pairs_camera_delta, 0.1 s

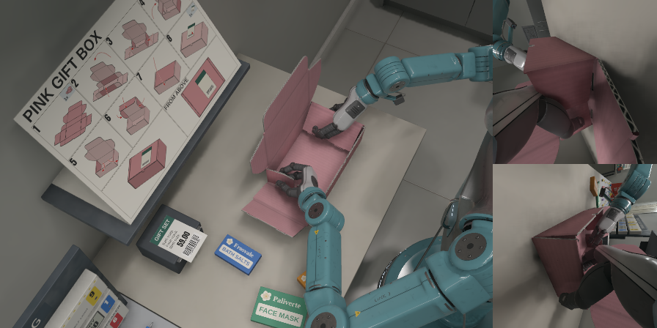R 211 -116 1567, -46 2 89, -53 80 -29, 57, tips 15 17 124, 21 93 125, 4 84 125. L 88 40 1505, -72 -4 69, -47 77 -44, 0, tips 17 -39 122, 22 -51 124, 4 -51 123. Base. Camera 1377, -7 -48 -88

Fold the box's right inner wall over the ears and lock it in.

R: position x=+0 y=-1 z=+3 rotation rx=+3.8 ry=+0.9 rz=-0.7 grip=-3 thumb thumb_x=+0 thumb_y=+5 thumb_z=+0 index index_x=+0 index_y=-1 index_z=+0 middle middle_x=+0 middle_y=+0 middle_z=+0 | L: position x=-1 y=+5 z=+6 rotation rx=+0.5 ry=-1.2 rz=+0.6 thumb thumb_x=+3 thumb_y=-25 thumb_z=-12 index index_x=-3 index_y=+17 index_z=-9 middle middle_x=+0 middle_y=+5 middle_z=-3 | base forward=+0 left=+0 turn_left=+0.0
